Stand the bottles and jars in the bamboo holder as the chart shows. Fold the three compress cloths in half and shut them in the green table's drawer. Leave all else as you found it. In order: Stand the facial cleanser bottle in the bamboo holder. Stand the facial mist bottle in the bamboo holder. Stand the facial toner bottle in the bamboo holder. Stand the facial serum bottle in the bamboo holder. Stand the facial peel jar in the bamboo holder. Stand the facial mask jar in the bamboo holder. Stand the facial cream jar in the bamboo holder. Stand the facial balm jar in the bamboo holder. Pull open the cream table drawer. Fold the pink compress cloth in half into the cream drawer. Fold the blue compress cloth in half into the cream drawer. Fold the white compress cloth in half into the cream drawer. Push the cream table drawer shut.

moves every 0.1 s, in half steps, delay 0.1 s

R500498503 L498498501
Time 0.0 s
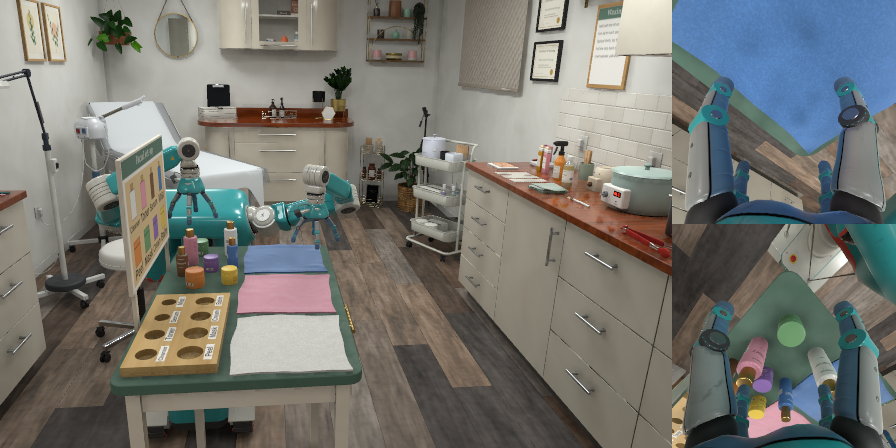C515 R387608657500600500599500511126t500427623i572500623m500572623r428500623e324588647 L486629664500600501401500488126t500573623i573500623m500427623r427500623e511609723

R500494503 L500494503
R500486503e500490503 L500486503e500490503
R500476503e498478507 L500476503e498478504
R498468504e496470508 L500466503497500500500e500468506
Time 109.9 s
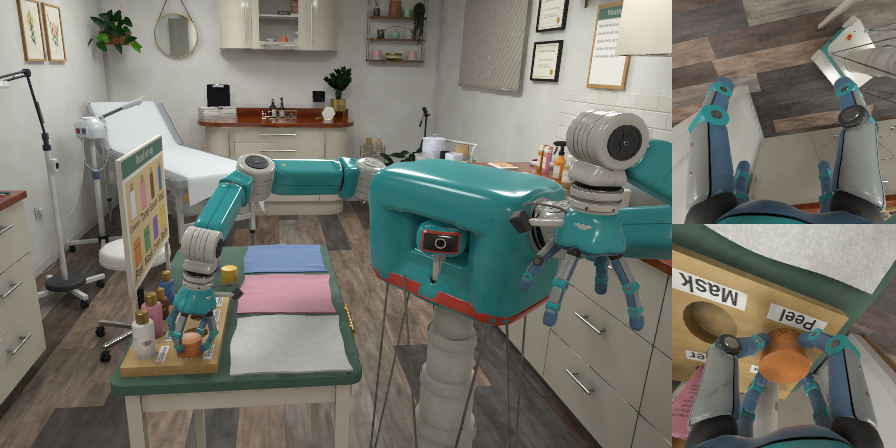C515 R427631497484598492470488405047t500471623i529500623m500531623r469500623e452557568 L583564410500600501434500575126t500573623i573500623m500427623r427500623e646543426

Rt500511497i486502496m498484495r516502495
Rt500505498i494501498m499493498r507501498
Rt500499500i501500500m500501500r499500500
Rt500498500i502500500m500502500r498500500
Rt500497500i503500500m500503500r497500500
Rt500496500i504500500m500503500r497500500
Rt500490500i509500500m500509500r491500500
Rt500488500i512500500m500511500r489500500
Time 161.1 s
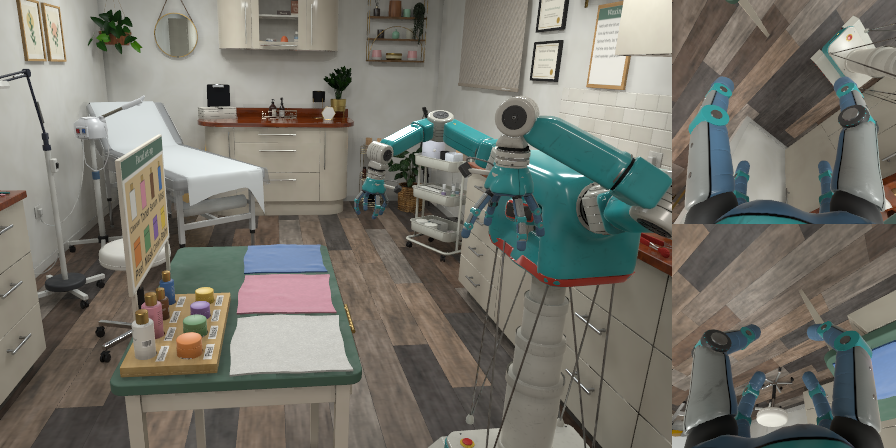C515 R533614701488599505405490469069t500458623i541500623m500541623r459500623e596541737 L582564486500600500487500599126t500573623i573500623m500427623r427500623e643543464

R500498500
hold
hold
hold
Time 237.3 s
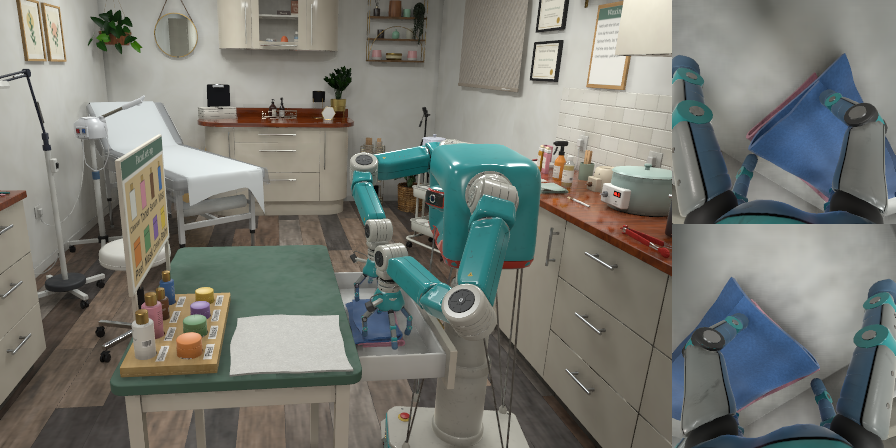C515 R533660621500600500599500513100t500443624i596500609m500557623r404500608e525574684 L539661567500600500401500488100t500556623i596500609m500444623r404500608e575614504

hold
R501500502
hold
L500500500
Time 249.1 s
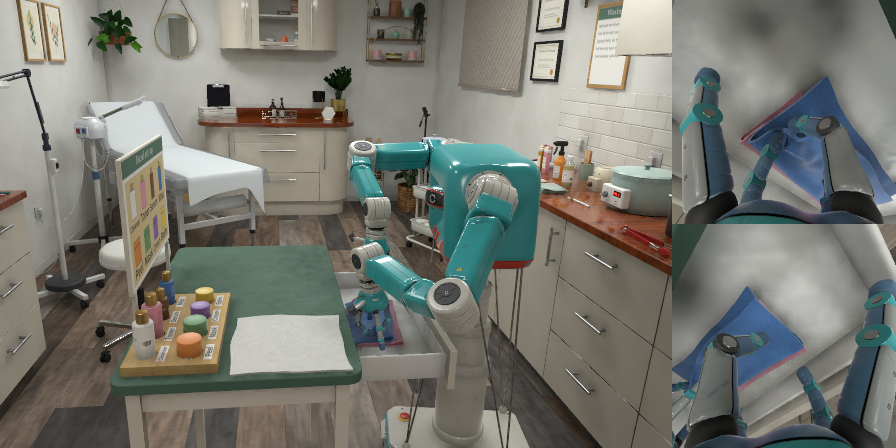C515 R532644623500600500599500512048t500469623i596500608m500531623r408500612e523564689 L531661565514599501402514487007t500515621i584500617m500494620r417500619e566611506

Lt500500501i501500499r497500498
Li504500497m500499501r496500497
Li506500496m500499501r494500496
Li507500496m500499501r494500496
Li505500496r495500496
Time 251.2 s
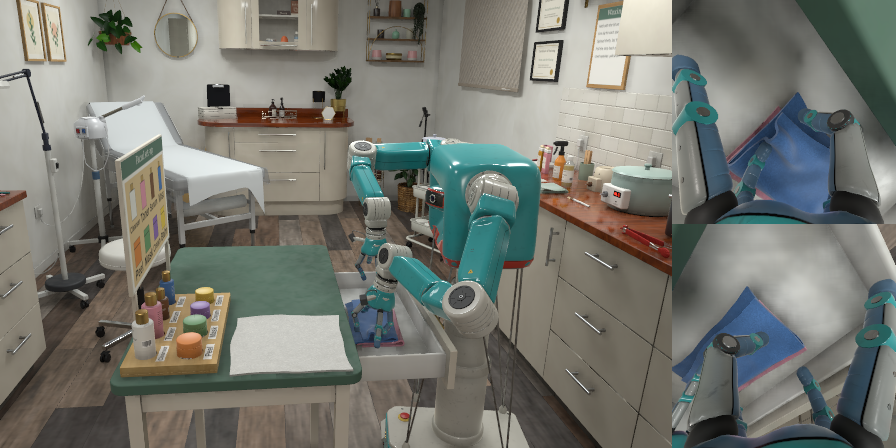C515 R532644623500600500599500512048t500469623i596500608m500531623r408500612e523564689 L526659565470595497405470488046t500529623i596500609m500470623r405500609e575611502

L500498500
hold
hold
hold
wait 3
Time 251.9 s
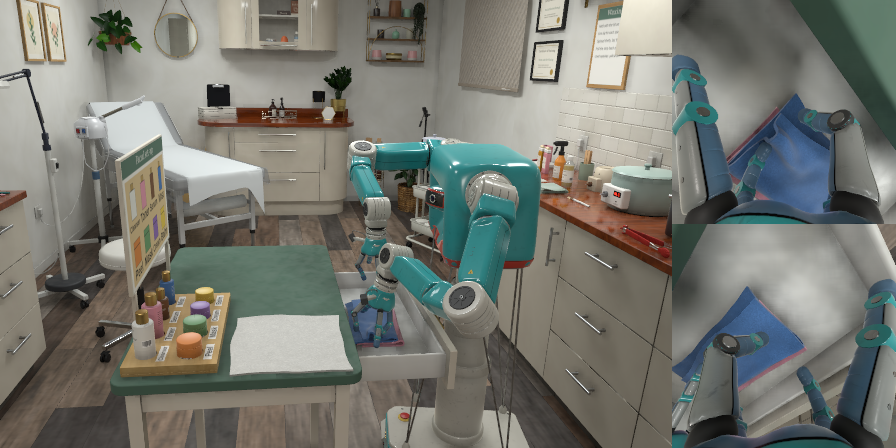C515 R532644623500600500599500512048t500469623i596500608m500531623r408500612e523564689 L526659565470595496406470488046t500529623i596500609m500470623r405500609e575611502

hold
L500500500
hold
L502498499
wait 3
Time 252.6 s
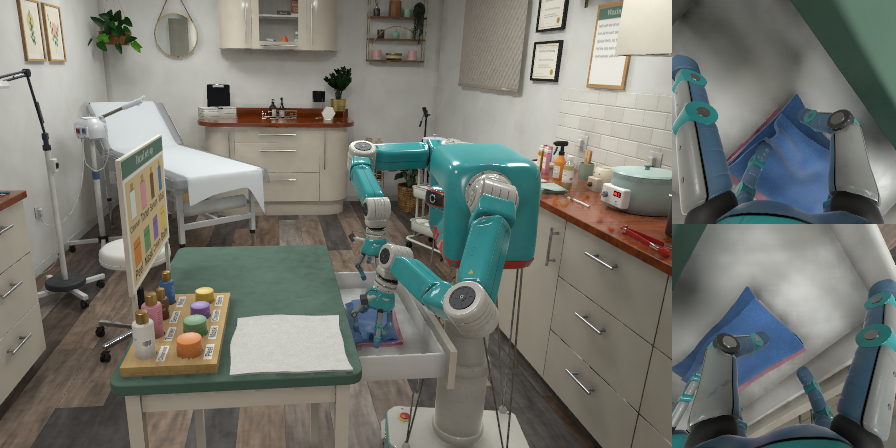C515 R532644623500600500599500512048t500469623i596500608m500531623r408500612e523564689 L526659565470595496406470488046t500529623i596500609m500470623r405500609e575611502

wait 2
L500496500500500503500
L497496500498500504500
L497496500498500504500
L497494500500500506500
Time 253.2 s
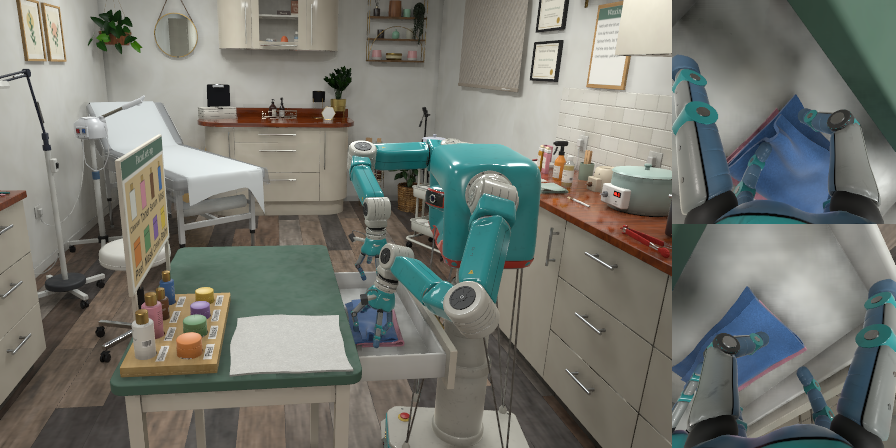C515 R532644623500600500599500512048t500469623i596500608m500531623r408500612e523564689 L526659564468595496406468488046t500529623i596500609m500470623r405500609e575611502

L497494500500500506500
L497496500500500506500
L494496500500500506500
L494496500500500506500
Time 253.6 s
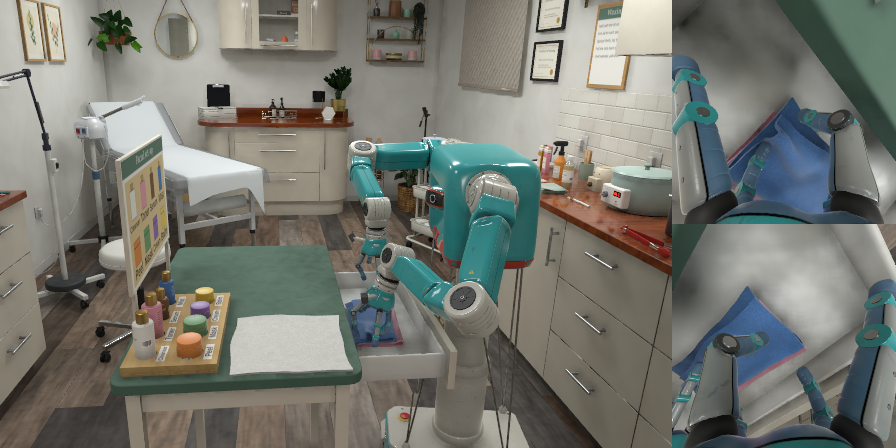C515 R532644623500600500599500512048t500469623i596500608m500531623r408500612e523564689 L524658564464593495407464488046t500529623i596500609m500470623r405500609e576612502

L493494498500500506500
L492496499500500506500
L492496499500500506500
L492496499500500506500
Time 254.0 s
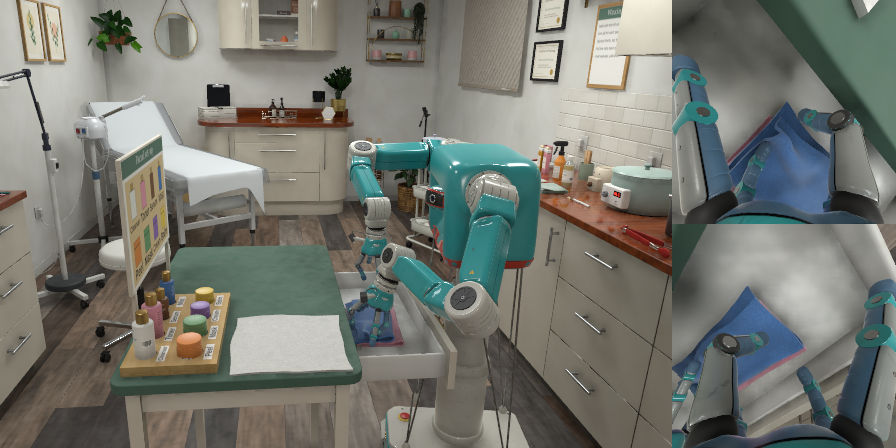C515 R532644623500600500599500512048t500469623i596500608m500531623r408500612e523564689 L522658564461592495409460488046t500529623i596500609m500470623r405500609e576612502

hold
L499498498500500503500
hold
hold
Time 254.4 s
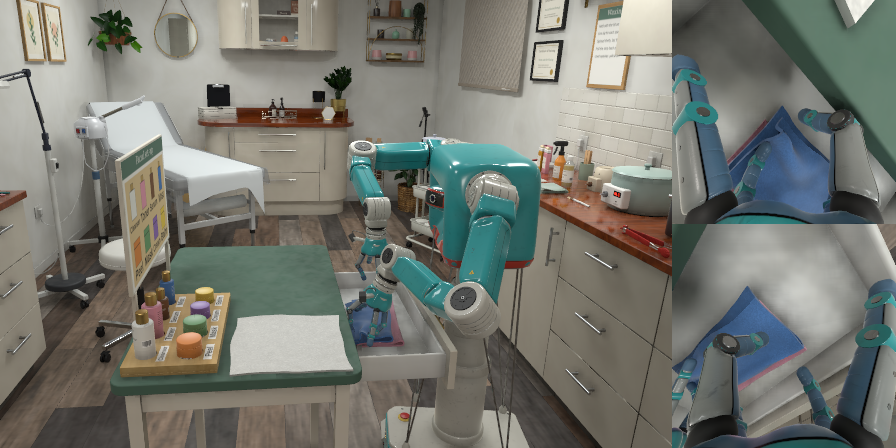C515 R532644623500600500599500512048t500469623i596500608m500531623r408500612e523564689 L521658564458591495410458488046t500529623i596500609m500470623r405500609e576612502

hold
L503498500
L506500500
L508500501499500498500
L508500501500500497500
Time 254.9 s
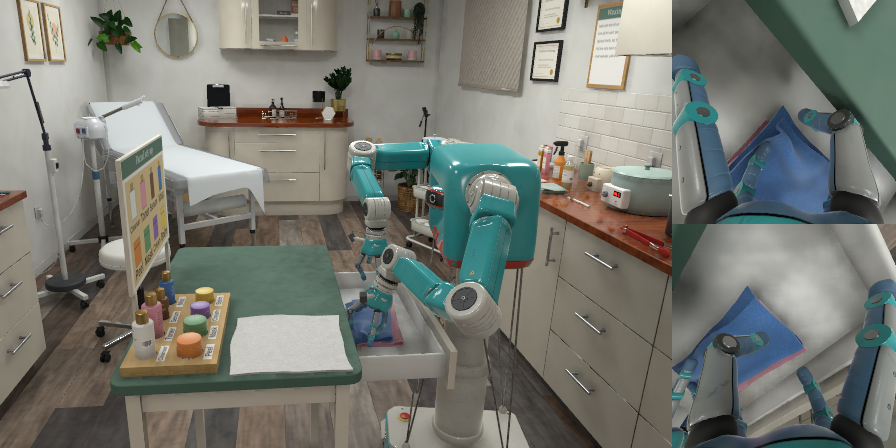C515 R532644623500600500599500512048t500469623i596500608m500531623r408500612e523564689 L522658564458591495410458488046t500529623i596500609m500470623r405500609e576612502

L507500499
L507500499
L508498501
L508498501
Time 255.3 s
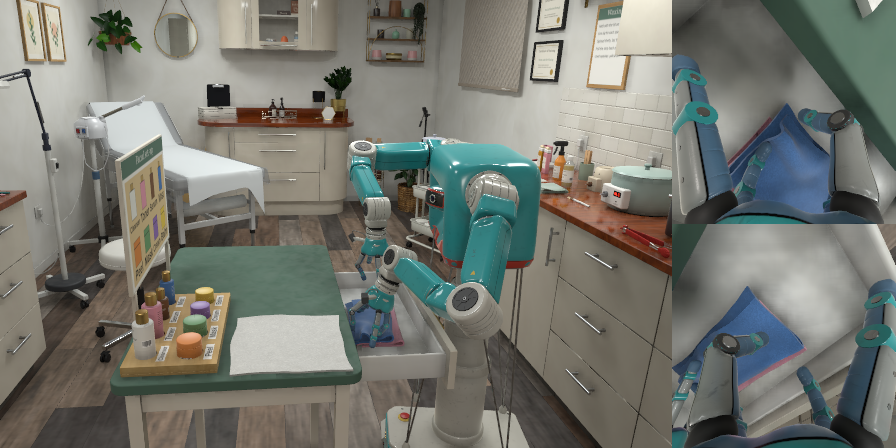C515 R532644623500600500599500512048t500469623i596500608m500531623r408500612e523564689 L523659564459591495410459488046t500529623i596500609m500471623r405500609e577612502

L510498499500500497500
L510498499
L510498499
L510500499
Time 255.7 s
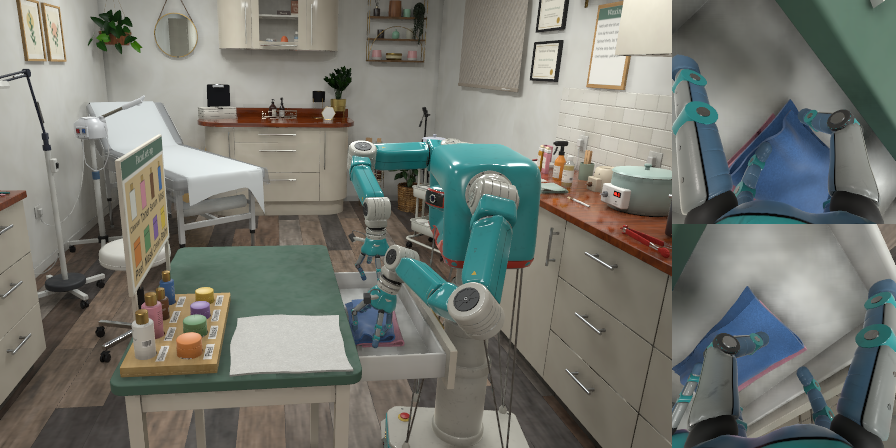C515 R532644623500600500599500512048t500469623i596500608m500531623r408500612e523564689 L525659564460592495409460488046t500529623i596500609m500471623r405500609e578612501

L510498499500500497500
L510498502
hold
hold
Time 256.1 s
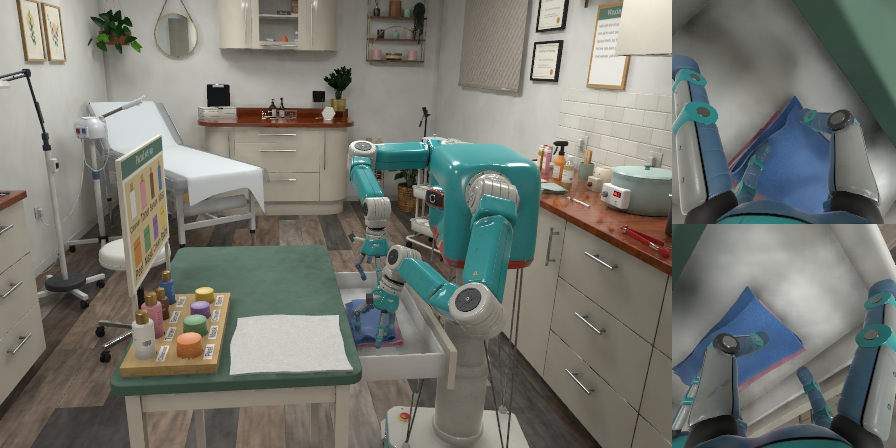C515 R532644623500600500599500512048t500469623i596500608m500531623r408500612e523564689 L527659564462592495408461488046t500529623i596500609m500471623r405500609e578612501

hold
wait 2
R501496504t500499500m500501500 L503490500t500502500m500498500
R499492508500502500500 L504480499500500497500
R497486513500504500500 L507468499500500494500m500498500
